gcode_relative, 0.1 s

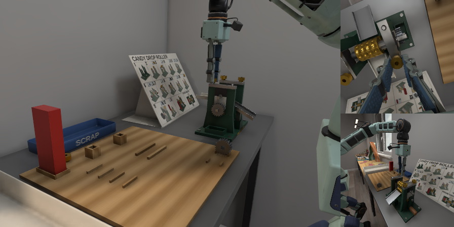R 438 -273 206, 0 -1 -100, 9 100 -1, 23. Base. Camera 150 548 312, 47 -84 -28, -87 -49 3

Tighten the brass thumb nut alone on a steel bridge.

G91 G1 X0.0 Y0.0 Z0.0 A0.0 B0.0 C0.0 S12.2
